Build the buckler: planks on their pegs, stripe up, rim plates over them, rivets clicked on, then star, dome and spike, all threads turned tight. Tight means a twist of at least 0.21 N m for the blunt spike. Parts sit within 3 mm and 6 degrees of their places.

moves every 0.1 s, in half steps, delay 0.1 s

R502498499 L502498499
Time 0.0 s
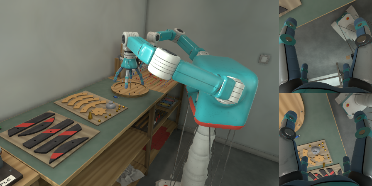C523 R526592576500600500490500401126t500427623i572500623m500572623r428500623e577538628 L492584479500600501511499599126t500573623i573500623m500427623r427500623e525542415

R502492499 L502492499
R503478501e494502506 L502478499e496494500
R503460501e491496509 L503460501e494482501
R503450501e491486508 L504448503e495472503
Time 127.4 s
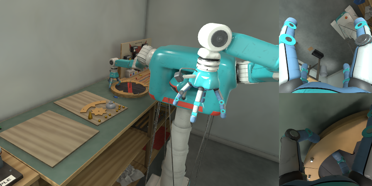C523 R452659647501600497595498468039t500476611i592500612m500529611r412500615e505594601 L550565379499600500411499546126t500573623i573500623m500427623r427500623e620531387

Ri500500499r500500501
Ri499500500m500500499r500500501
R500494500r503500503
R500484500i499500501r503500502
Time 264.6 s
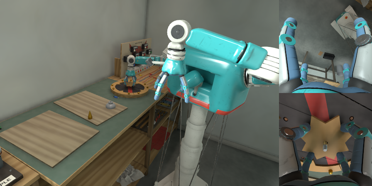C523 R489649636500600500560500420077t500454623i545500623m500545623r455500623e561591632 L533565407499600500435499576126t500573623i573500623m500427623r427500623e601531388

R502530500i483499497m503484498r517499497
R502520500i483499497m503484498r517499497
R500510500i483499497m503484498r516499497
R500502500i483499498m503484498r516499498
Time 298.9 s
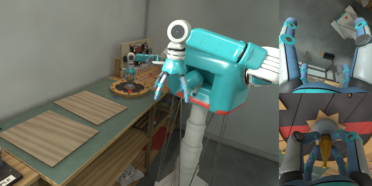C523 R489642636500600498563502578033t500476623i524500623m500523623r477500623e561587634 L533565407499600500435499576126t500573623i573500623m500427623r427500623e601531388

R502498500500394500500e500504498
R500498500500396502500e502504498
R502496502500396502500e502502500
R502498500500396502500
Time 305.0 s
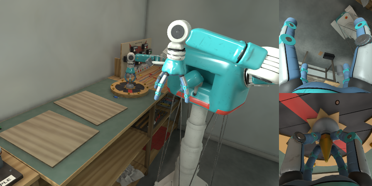C523 R489642636501600498513498401031t500478623i522500623m500522623r478500622e560588634 L533565407499600500435499576126t500573623i573500623m500427623r427500623e601531388

R502498500500394502500t500499500m500501500e502506498
R500500500498396502500
R500498500500396502500e500502500
R502498502500396502500e500504498
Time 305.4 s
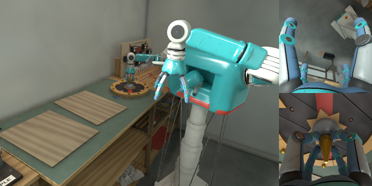C523 R489643636500600498579498439033t500477623i523500623m500523623r477500623e560586635 L533565407499600500435499576126t500573623i573500623m500427623r427500623e601531388

R502498500500394502500e500510496
R500496502500394502500e500500500
R500498500500396502500
R500498500500396500500e498500500
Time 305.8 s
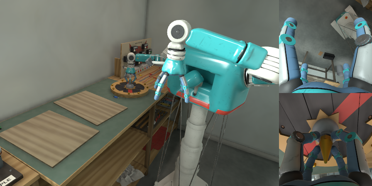C523 R489642636500600498599500512034t500476623i524500623m500524623r477500623e561587634 L533565407499600500435499576126t500573623i573500623m500427623r427500623e601531388

R502498500500396500500e500506498
R500498500498396502500e500506498
R500498502500394502500e500504498
R502498500500394502500
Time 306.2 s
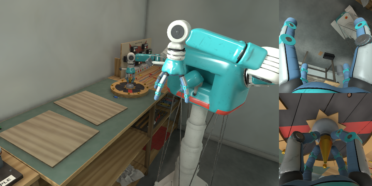C523 R489642636500600498563501578034t500476623i524500623m500524623r477500623e560587634 L533565407499600500435499576126t500573623i573500623m500427623r427500623e601531388

R502498500500394500500e500502500
R500498500500396500500e498506498
R500498500498396502500e500498500
R500498502498396502500e500500500
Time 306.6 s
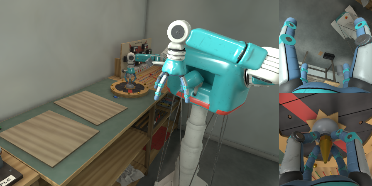C523 R489643636501600498490502599034t500476623i524500623m500524623r477500623e560587634 L533566407499600500435499576126t500573623i573500623m500427623r427500623e601531388

R502498502500394502500
R500498500500394502500e499484506
R500498500500402500500
R500498500500438500500
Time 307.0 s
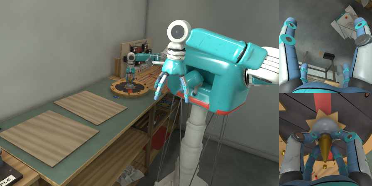C523 R489642636500600498423501564034t500476623i524500623m500524623r477500623e560585635 L533565407499600500435499576126t500573623i573500623m500427623r427500623e601531388

hold
hold
hold
R502498500500504500500t500504500i494500500m500496500r505500500
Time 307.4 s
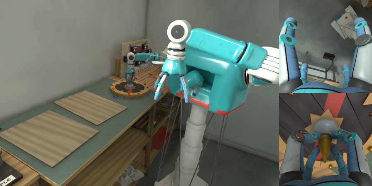C523 R489642636501600498409501541034t500476623i524500623m500524623r477500623e560582636 L533565407499600500435499576126t500573623i573500623m500427623r427500623e601531388

R502498500500506500500
R500498500500508500500t500504500m500496500r505500500
R500498502500514500500t500504500i495500499m500495500r505500500
R500498502500548500500t500504500m500495500r501500499e501518494
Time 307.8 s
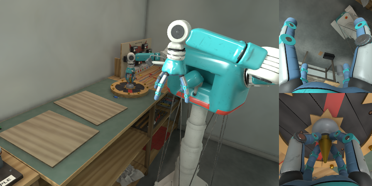C523 R489642636501600498410501544027t500480623i519500624m500520623r480500623e560583636 L533565407499600500435499576126t500573623i573500623m500427623r427500623e601531388

R500498500500584500500t500503498i494500497m500496498r506500497
R500498500500602498500t500507496i486500493m500489494r513500494
R500498500500604498500t500512493i480500489m500483490r520500490e499532488
R500498500500604500500t500512494i480500489m500483491
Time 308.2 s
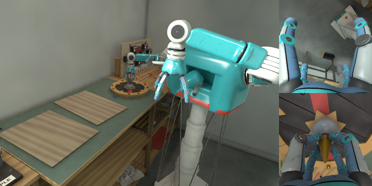C523 R489643636501600498444502583023t500482623i517500623m500518623r481500623e560587634 L533565407499600500435499576126t500573623i573500623m500427623r427500623e601531388

R500496500500604500500
R500496500500606498500i481500490r519500490e497530486
R500496500500606498500
R500496500502604498500e494534482
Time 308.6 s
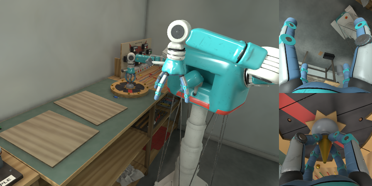C523 R489643636500600498518502598021t500483622i517500623m500517622r482500623e560594632 L533565407499600500435499576126t500573623i573500623m500427623r427500623e601531388

R500496500502604498500
R500496500500606500500e497512494
R500496500500606500500e502494504
R500496500500604498500e500496502
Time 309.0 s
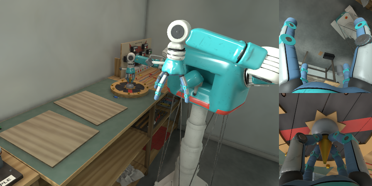C523 R489643636500600498582501557021t500483622i517500623m500517622r482500623e559599629 L533565407499600500435499576126t500573623i573500623m500427623r427500623e601531388

R500496500500604498500e498500500
R500496500500606498500e498504498
R500496500502606498500e500496502
R500496500502604498500
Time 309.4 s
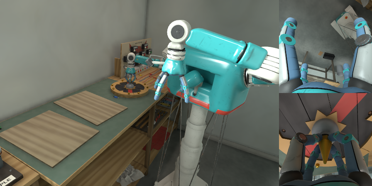C523 R489643636501600498599499483021t500483622i517500623m500517622r482500623e559599629 L533565407499600500435499576126t500573623i573500623m500427623r427500623e601531388

R500496500500604500500e500498502
R498496500500606500500e500496502
R498496500500606498500e500494504
R498496500500606498500e498502498
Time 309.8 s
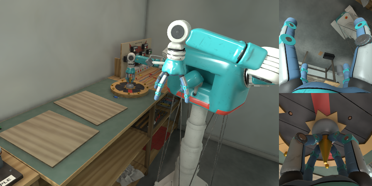C523 R489643636500600498559498419021t500483622i517500623m500517622r482500623e560599629 L533565407499600500435499576126t500573623i573500623m500427623r427500623e601531388

R498496500500604500500e500500500
R498496500500604500500
R500496500500606498500e498502500
R498496500500606498500e500492504
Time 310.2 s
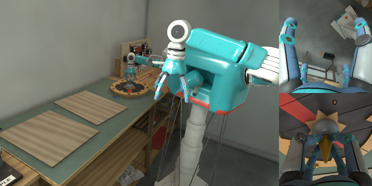C523 R489643636500600498485498401021t500483622i517500623m500517622r483500623e559599628 L533565407499600500435499576126t500573623i573500623m500427623r427500623e601531388

R498496502500604498500e500496502
R500496502500604500500
R500494502500598500500
R498496502500564500500
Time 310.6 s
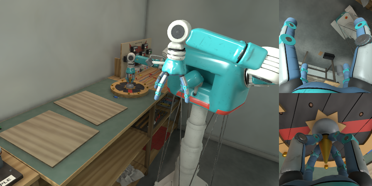C523 R489643636500600498420499439021t500483622i517500623m500517622r483500623e559600628 L533565407499600500435499576126t500573623i573500623m500427623r427500623e601531388

hold
R500494502500504500500
hold
Rt500508496i485500492m501488494r514500493
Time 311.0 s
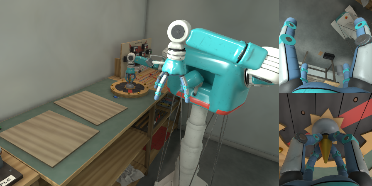C523 R489643636500600498407500464021t500483622i517500623m500517622r483500623e559603627 L533565407499600500435499576126t500573623i573500623m500427623r427500623e601531388

R500494502500496500500t500503499i495500498m500496498r505500498
R500496502500492500500t500499500i501500500m500501500r499500500
R500496502500490500500t500498500i502500500m500502500r498500500
R500496500500484500500t500497500i503500500m500503500r497500500
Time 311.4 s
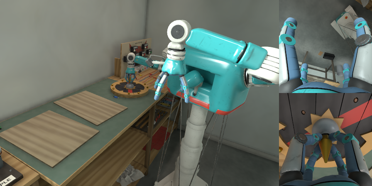C523 R489643636501600498407500462023t500482622i518500623m500518622r482500623e558602627 L533565407499600500435499576126t500573623i573500623m500427623r427500623e601531388

R500498500500452502500r497500500
R500498500500416502500
R502498500500398500500i503500500r498500500
R502498500500396500500t500499500m500502500r498500500
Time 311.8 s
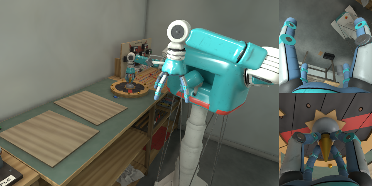C523 R489643636500600498426499433028t500479622i521500623m500521622r479500623e559599629 L533565407499600500435499576126t500573623i573500623m500427623r427500623e601531388

R502500500498396502500
R500498500498396502500t500498501e505474512
R502498500500396502500m500501501
R500498500500396502500m500501501
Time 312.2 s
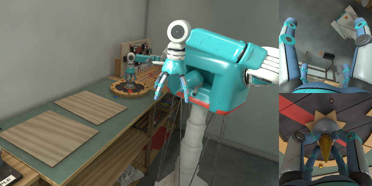C523 R489643636500600498494498400031t500478623i523500623m500522622r477500623e560591633 L533565407499600500435499576126t500573623i573500623m500427623r427500623e601531388

R500498500500394502500r499500500
R500498502500396502500e500500500
R502498500500396500500
R502498500498396500500e500496502
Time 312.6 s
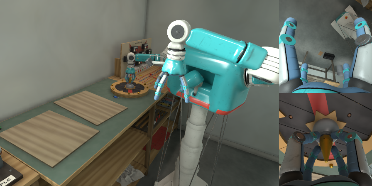C523 R489643636500600498566499425033t500477623i523500623m500523623r477500623e560587634 L533565407499600500435499576126t500573623i573500623m500427623r427500623e601531388

R500496502500394502500e500504498
R500498500500396502500
R500498500500396502500e500506498
R502498500498396502500e502506498
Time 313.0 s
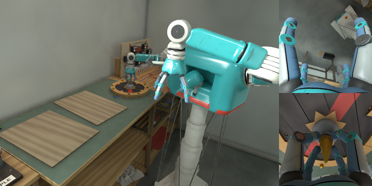C523 R489643636500600498600499492033t500477623i523500623m500523623r476500623e560586634 L533565407499600500435499576126t500573623i573500623m500427623r427500623e601531388

R502500500498396502500e500500500
R500498502500394502500e500500500
R500498500500394502500
R500498500500394502500e500500500
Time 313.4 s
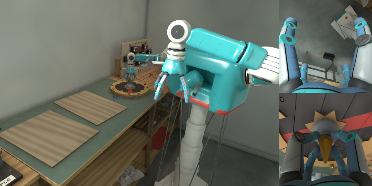C523 R489643636500600498577501564033t500477623i523500623m500523623r476500623e561587634 L533565407499600500435499576126t500573623i573500623m500427623r427500623e601531388

R502498502500396500500e500504498
R502498500500396500500e500500500
R500498500500394502500e500504498
R500498500500394502500
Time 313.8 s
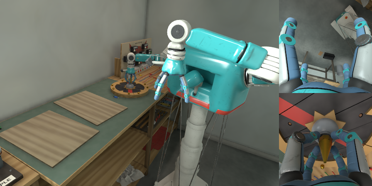C523 R489643636501600498510502600033t500477623i523500623m500523623r476500623e560586634 L533565407499600500435499576126t500573623i573500623m500427623r427500623e601531388

R500498500500394502500e500500500
R500498502500396500500e500506498
R500498500498396500500
R500496500498402500500e499478508
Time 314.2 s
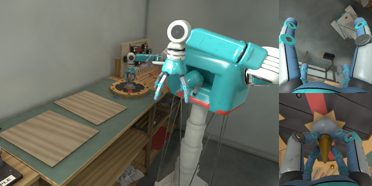C523 R489643636500600498437502578033t500477623i523500623m500523623r476500623e560587634 L533565407499600500435499576126t500573623i573500623m500427623r427500623e601531388

R502498500500438502500
R502498500500478502500
R500498502500496500500
hold
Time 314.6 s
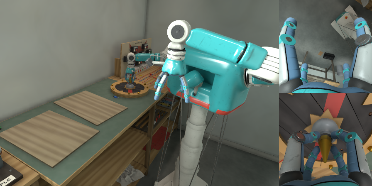C523 R489643636500600498409501541033t500477623i523500623m500523623r476500623e561584635 L533565407499600500435499576126t500573623i573500623m500427623r427500623e601531388

R500498500
Rt500505500i495500500m500495500r504500500
R502498500500504500500t500506500
R502498500500506500500t500506500i495500500m500495500r504500500
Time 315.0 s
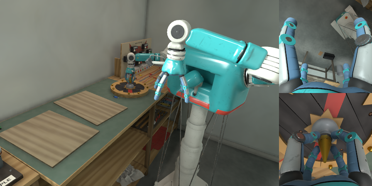C523 R489643636500600498409501540032t500477623i523500623m500523623r477500623e560584635 L533565407499600500435499576126t500573623i573500623m500427623r427500623e601531388

R500498500500508500500t500504500i495500500m500495500r505500500
R500498500500516500500t500501500m500498500
R500498502500548500500t500505497i495500497m500494497r504500498
R500498502500584500500t500510495i488500494m500487494r511500495e499528490
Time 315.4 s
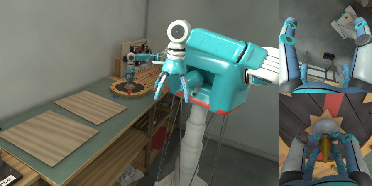C523 R489643636500600498412501547024t500481624i518500624m500519624r481500624e560584635 L533565407499600500435499576126t500573623i573500623m500427623r427500623e601531388

R500498500500600498500t500514493i483500490m500482490r516500491
R500496500500604498500t500510496i487500494m500487494r511500495
R500496502500606498500t500510495m500487493r512500494e497530488
R500496502502606500500
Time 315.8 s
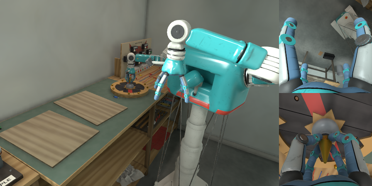C523 R489643636501600498461502592021t500483623i517500622m500518623r482500622e560589633 L533565407499600500435499576126t500573623i573500623m500427623r427500623e601531388

R500496500502606500500e497534484
R500496500500604498500
R500496502500604498500
R500496502500604498500e497514492
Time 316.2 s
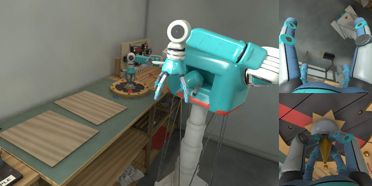C523 R489643636500600498537502593021t500483623i517500623m500518623r482500622e560597630 L533565407499600500435499576126t500573623i573500623m500427623r427500623e601531388

R500496500502604500500t500511495i487500494m500486494r513500494e500508496
R500496500502606500500i486500493m500485493r514500493e500500500
R500494500500606498500
R500496500500606498500m500484492e498500500
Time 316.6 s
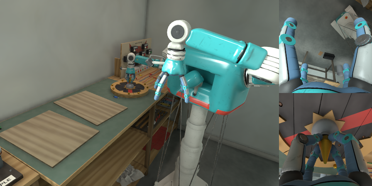C523 R489643636500600498591501540021t500483623i517500623m500518623r482500622e560599629 L533565407499600500435499576126t500573623i573500623m500427623r427500623e601531388

R500496500500604500500e502492504
R500494500500604500500t500512494i485500492m500483491r515500492e500496502
R500496500500606498500e498500500
R500496500500606498500i484500492m500482491r516500492e498502498
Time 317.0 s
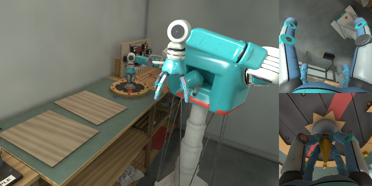C523 R489643636500600498594499465021t500483623i517500623m500518623r482500622e560599629 L533565407499600500435499576126t500573623i573500623m500427623r427500623e601531388

R500494500500604498500t500514493i482500491m500481490r517500491e500494502
R500494500500604500500
R500496500500604500500e500500502
R500496500500606498500e498498502
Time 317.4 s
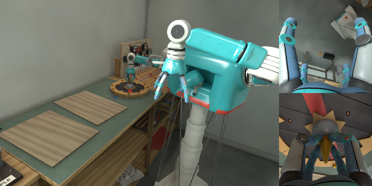C523 R489643636500600498543498410021t500483623i517500623m500518623r482500622e559599628 L533565407499600500435499576126t500573623i573500623m500427623r427500623e601531388

R498494500500606498500e498494504
R498496500500606500500e498502498
R500494500500606500500e500500500
R498494500500604500500e498504498
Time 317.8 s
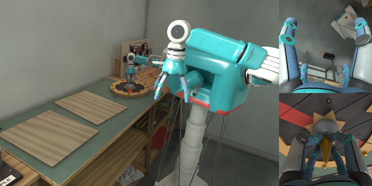C523 R489643636500600498466498406021t500483623i517500623m500518623r482500622e560599629 L533565407499600500435499576126t500573623i573500623m500427623r427500623e601531388

R498496500500604498500e498500500
R498494500500598500500
R498494500500562500500
hold
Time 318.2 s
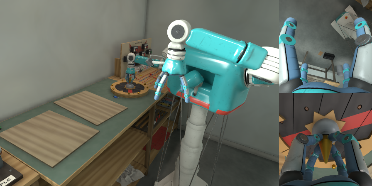C523 R489643636501600498411500455021t500483623i517500623m500518623r482500622e559600628 L533565407499600500435499576126t500573623i573500623m500427623r427500623e601531388

hold
hold
R498494502500496500500t500507497i490500496m500490496r509500497
R498494502500494500500t500499500i499500500m500499500r501500500
